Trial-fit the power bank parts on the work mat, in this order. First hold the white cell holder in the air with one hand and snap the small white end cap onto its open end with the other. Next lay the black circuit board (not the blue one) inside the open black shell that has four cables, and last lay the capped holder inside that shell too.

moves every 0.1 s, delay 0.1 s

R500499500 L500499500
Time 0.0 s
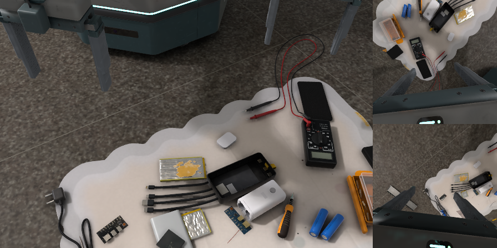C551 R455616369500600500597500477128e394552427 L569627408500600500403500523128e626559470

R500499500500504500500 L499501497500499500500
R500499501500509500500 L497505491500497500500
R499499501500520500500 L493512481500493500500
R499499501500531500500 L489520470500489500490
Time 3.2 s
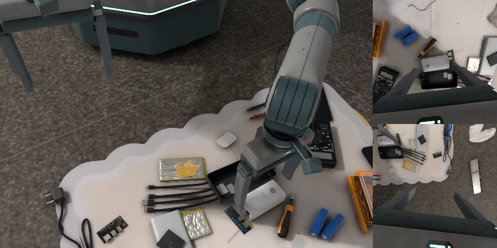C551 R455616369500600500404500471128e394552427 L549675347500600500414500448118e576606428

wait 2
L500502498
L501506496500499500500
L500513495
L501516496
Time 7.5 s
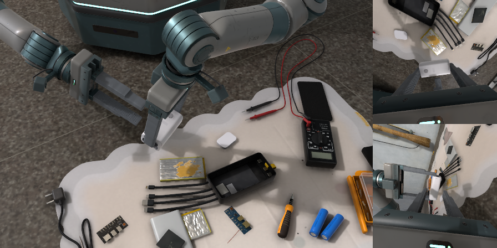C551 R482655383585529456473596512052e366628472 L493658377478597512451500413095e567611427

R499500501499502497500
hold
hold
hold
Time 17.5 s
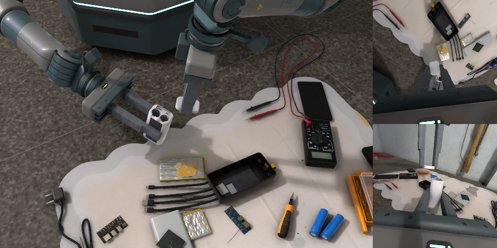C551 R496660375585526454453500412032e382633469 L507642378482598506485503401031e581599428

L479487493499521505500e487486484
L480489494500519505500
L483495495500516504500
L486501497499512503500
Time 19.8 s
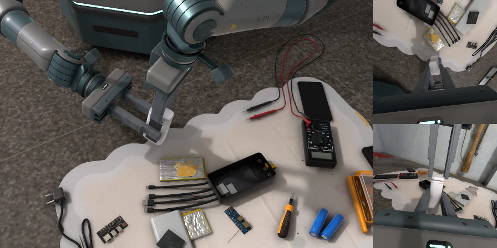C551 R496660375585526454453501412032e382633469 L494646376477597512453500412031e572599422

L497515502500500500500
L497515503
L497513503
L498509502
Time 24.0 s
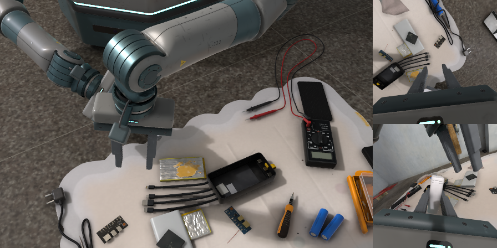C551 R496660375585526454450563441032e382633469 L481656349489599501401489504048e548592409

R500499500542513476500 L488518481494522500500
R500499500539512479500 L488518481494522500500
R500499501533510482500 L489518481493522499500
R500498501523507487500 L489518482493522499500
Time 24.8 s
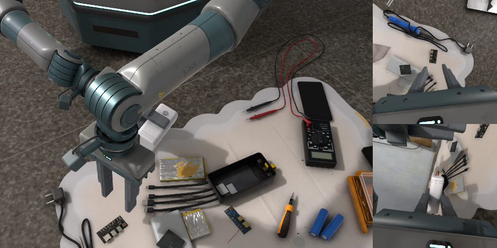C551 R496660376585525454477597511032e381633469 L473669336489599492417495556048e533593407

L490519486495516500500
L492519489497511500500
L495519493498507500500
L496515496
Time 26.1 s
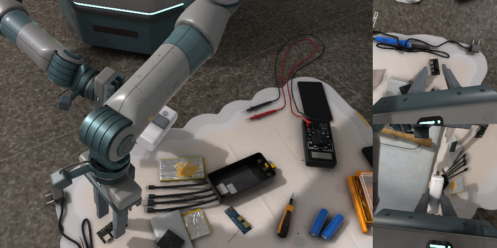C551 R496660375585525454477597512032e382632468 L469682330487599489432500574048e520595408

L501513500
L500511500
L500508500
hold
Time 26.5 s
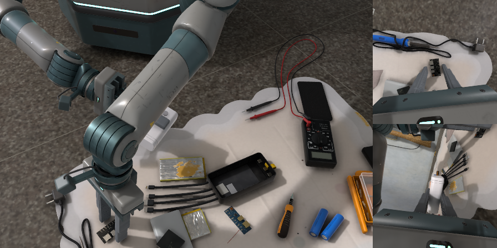C551 R496660375585525454477597512032e382632468 L469686329487598488432500574048e518597409

hold
hold
L500500500
L500499500500500500460
L500498500500500500460
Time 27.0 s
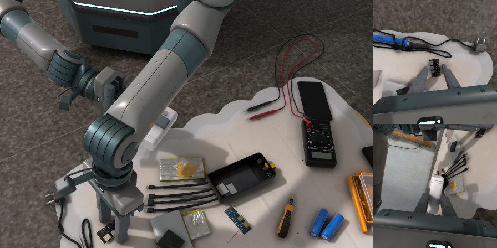C551 R496660376585525454477597512032e382632468 L469687329487598488432500574048e517597409

L500499501499500500461
hold
hold
L501499500500500500500
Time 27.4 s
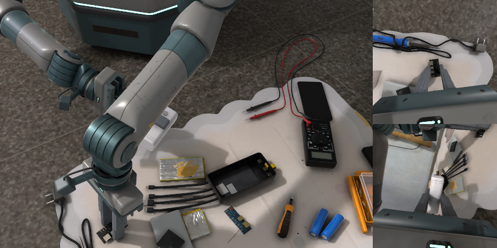C551 R496660375585525454477597512032e382632468 L469687329487598488432501574031e518597409

hold
hold
hold
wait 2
L500493501
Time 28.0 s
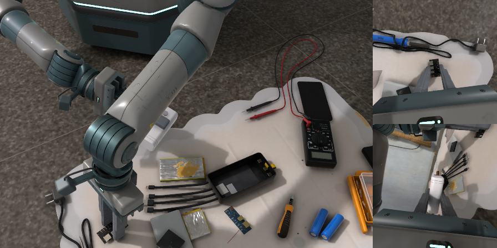C551 R496660375585525454477597512032e382632468 L469687329487598488432500574031e517597409

L500486501
L501474501500499500500
L502467501500498500500
L508466504500495500500e527490495
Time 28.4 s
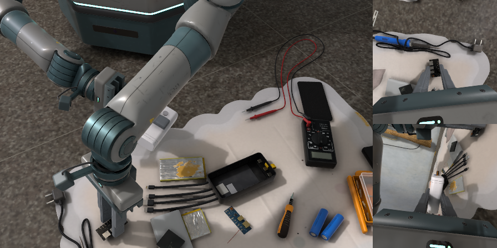C551 R496660375585525454477597512032e382632468 L469681329488598487432501573031e520596408

L516471507500491500500e534493497
L526480511500485500500e541498500
L532488514501480501500
L536494516501478501500
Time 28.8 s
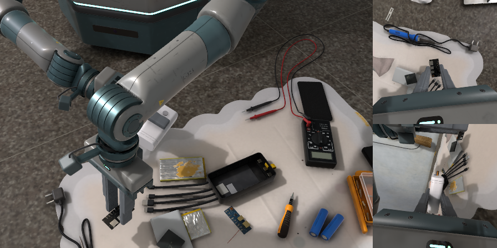C551 R496660376585525454477597512032e382632468 L475672332490598486423501564031e532594407

L538496516501477500500
L539497517500477500500
L539497516500477500500
L539498517500477500500
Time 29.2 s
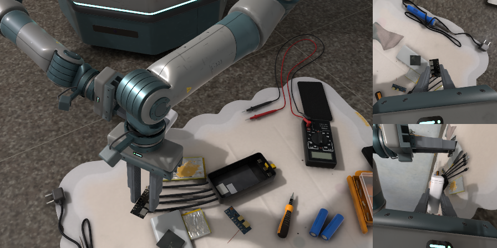C551 R496660375585525454477597512032e382632468 L488671338493598483409501540031e548596411

L539498516500477500500
L539499517501476500500
L539498516500476500500
L539498517501477500500e530501513
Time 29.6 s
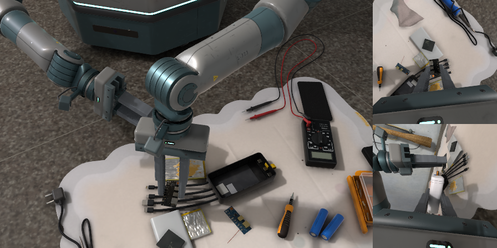C551 R496660375585525454477597512032e382632468 L502671343498598482401500513031e561598416

L538498517500477500500e530500514
L539498517500477500500
L539498517500476500500
L539498517500477500500
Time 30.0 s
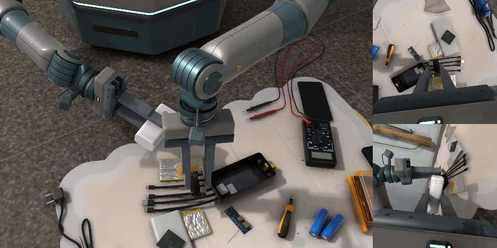C551 R496660375585525454477597512032e382632468 L515671349503598482401500485031e572598421

L537499517501478500500
L532502514500481500500
L525506511500484500500
L516512507500490500500
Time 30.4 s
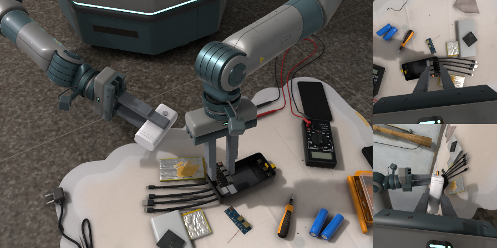C551 R496660375585526454477597512032e382632468 L528671355507598483408500460031e581598427

L508515504
L503514502500498499500
L501510501
L500505500
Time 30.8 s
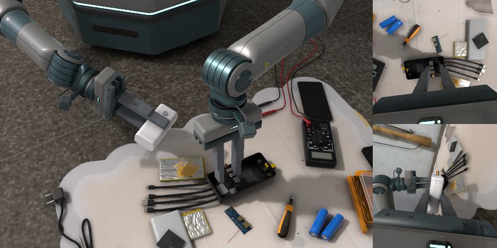C551 R496660375585526454477597512032e382632468 L531676356508598484411500454031e582600429

L500502500500500500500
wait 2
L500498500
hold
L500499499
L500500499
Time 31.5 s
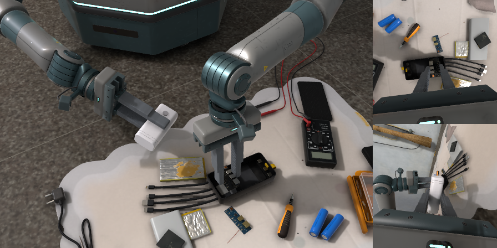C551 R496660375585526454477597512032e382632468 L531678356508598484411500454031e582601429

L500503498
L501506498
L501511499
L501513499
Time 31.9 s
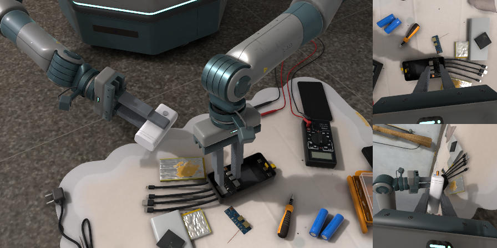C551 R496660375585526454477597512032e382632468 L531679356508598484411500454031e581602429

L500514500
L500514501
L500514501
L500511502
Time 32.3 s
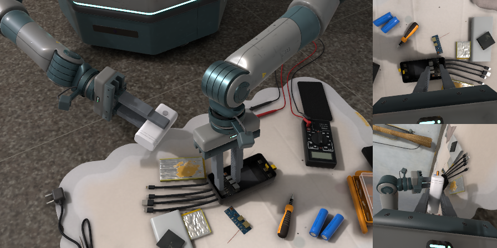C551 R496660376585525454477597512032e382632468 L531683355509598483411500454032e580603430

hold
hold
L500502501501500500500
L500499501500500500500e501497498
L499498502
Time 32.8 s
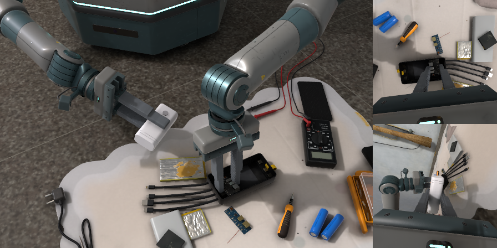C551 R496660376585525454477597512032e382633468 L531684355509598483411500454031e580604430

L499498503502500501500
L499499503506500503500
L500501501511500506500
L500503500515501507500
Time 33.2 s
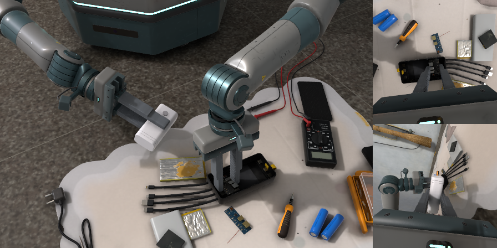C551 R496660375585526454477597512032e381633468 L531684356508599485411500454031e580603429

L499503500515501508500
L499503500512501506500
L499503501508500504500
L499502500504500502500
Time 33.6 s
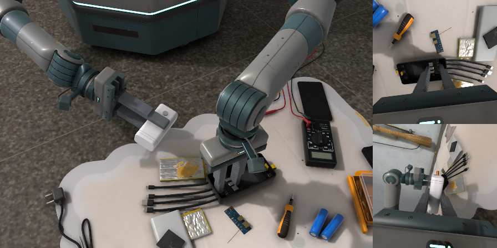C551 R496660375585526454477597512032e381633468 L531685356499600503411500454031e575602426

hold
hold
hold
L500500500500500500510
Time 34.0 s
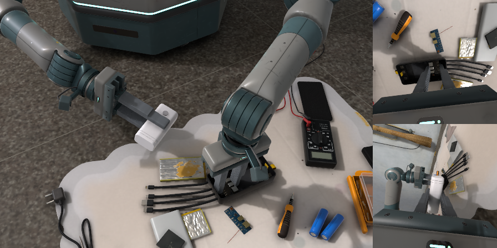C551 R496660376585525454477597512032e381633468 L531686356497600507411500455031e573602424

L500500501500500500506
hold
hold
L500499500
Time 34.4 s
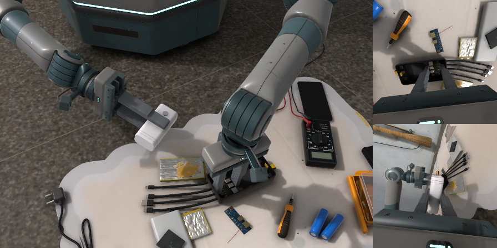C551 R496660375585526454477597512032e381633468 L530686356496600507411500455037e573603424

hold
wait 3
L500493500
L500486500
L500474500
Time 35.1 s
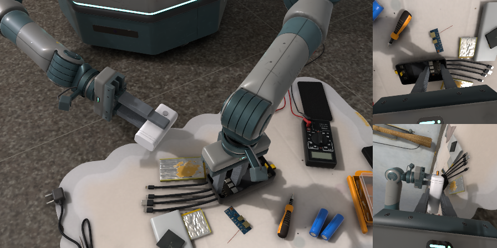C551 R496660375585526454477597512032e381633468 L530685356497600507411500455037e573603424

L497466501500498500500
L490459505501495501500
L482458510502491502500
L471458516503486503500
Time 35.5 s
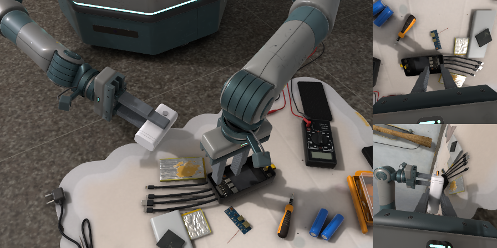C551 R496660375585525454477597512032e381633468 L529674357496600507413500451037e576599424

L463461521504482504540e499495497
L457462524505480505540e496497496
L455462524505479505540
L453462524505478505540
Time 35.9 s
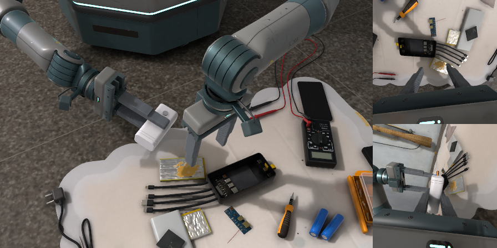C551 R496660375585525454477597512032e382632468 L516661364489599510425498434086e577597423

L454462524505478505536
L457466523505480505500
L462473520505482504500
L470486516504487503500
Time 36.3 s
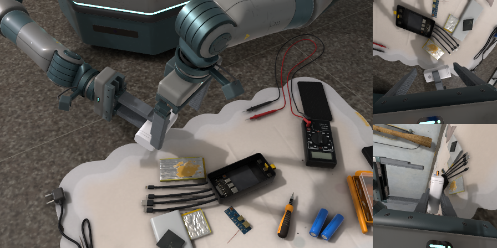C551 R496660376585525454477597512032e382633468 L500648372481598511444498417122e574597422

L479497511502492502500
L488505507501496502500
L494507503
hold
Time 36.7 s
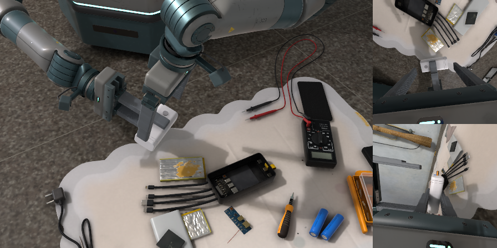C551 R496660375585526454477597512032e382632468 L493647375477597511453499412122e571600422

L499502501
hold
hold
hold
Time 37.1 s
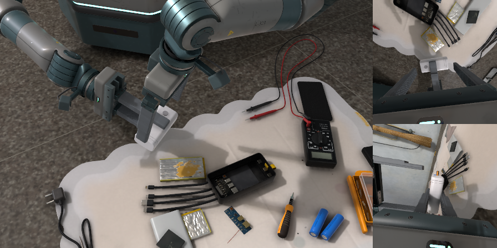C551 R496660375585526454477597512032e382632468 L493649375477597512453499412122e571601422

L499503501
L498508502
L497515504500500499500
L496519504
L496518504
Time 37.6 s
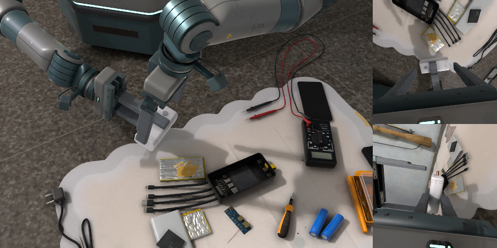C551 R496660375585526454477597512032e382632468 L492651376477597512453500412122e571602423

L497514503
L498507501
L499502500499500500470
L500500500
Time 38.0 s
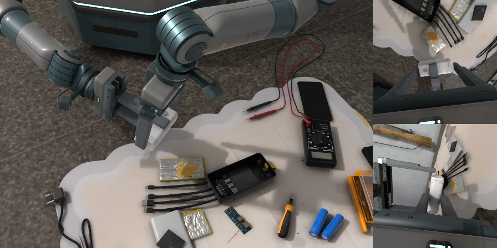C551 R496660375585526454477597512032e382632468 L491657377478597512453500412122e570604424

L500500500
L500500500
hold
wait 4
R500498500501500500520
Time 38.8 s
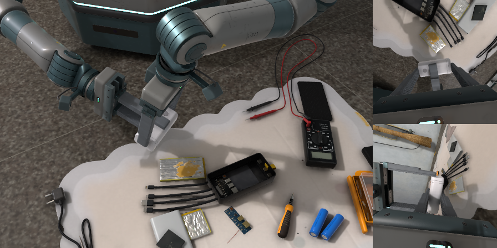C551 R496660375585526454477597512032e382633468 L491657377478597512453500412103e570605424

hold
hold
R499499501
R497498502
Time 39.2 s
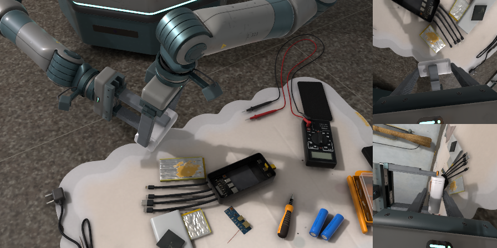C551 R496660375585526455477597512052e381632468 L491657377478597511453499412103e570605424

R492497505
R484494510 L502499499
R474491515 L506500497
R467489518 L514501494499502500500
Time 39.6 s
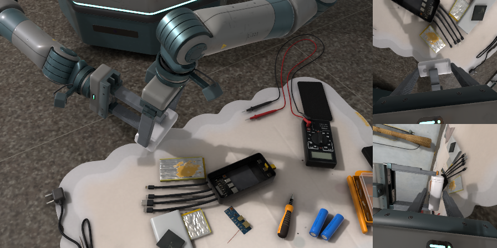C551 R492659377585526454477597512052e378632469 L491658377478597511453499412103e570605424

R467489519 L524503490498506499500
R473490516 L535504486496510498500
R482492511499500499500 L543504483494514497500e521487504
R490495506 L548503482492517496500
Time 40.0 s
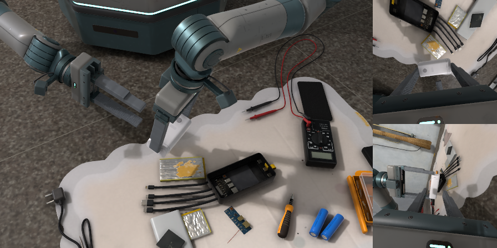C551 R482656383585526454477596513052e367631474 L500659373480597510446498416103e573603425

R496497503 L550503482492518496500
L550504482491519496500
L551505482491519496500
L550507482491520496500
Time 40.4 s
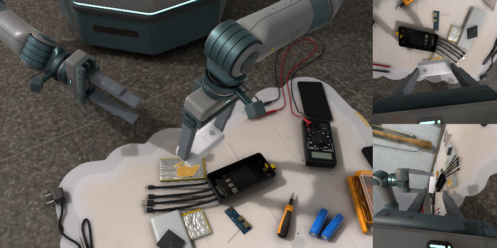C551 R480655384585525454478597512052e364631476 L517661367485599504429493430103e582598427

L549508482492519496500
L543510484493517496500
L535513487494513497500
L524515491495509498500
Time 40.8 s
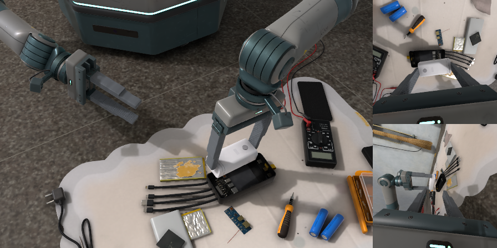C551 R480655384585525454478597512052e364631476 L534664361490599498415490449103e589595431

L513516495497505499500
L505514498
L501511499
L500507500
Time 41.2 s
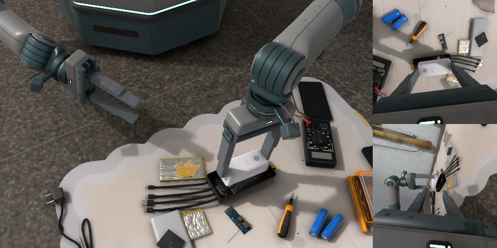C551 R480655384585525454478597512052e364631476 L538671359491599496412490454103e590597433

hold
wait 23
L500499500
L499500501500501499500
L499503501500502499500
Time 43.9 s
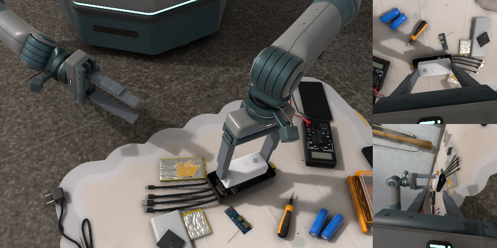C551 R480655384585525454478597512052e364631476 L539672359491599495412490454103e590597434

L499506501
L500510501
L500513501
L500513501
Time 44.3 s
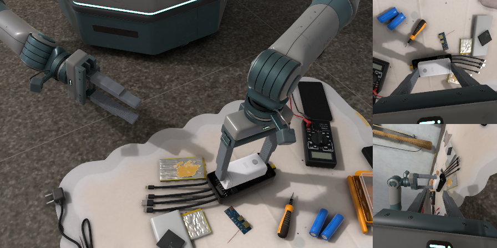C551 R480655384585525454478597512052e364631476 L538674360492600496411491456103e590598433

L499512500e497503500
L500509500
L500506500
hold
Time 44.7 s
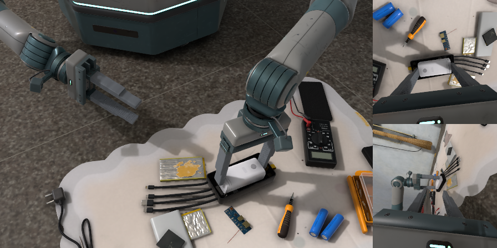C551 R480655384585525454478597512052e364631476 L538679360492600496411491456103e589599434

hold
hold
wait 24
L500499500500501500510
L500499500500501500506
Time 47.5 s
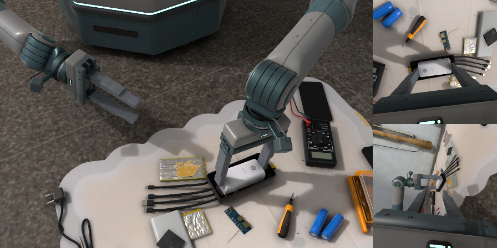C551 R480655384585525454478597512052e364631476 L538680360492600496411491456103e589600434

hold
hold
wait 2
L500493500
L501487501
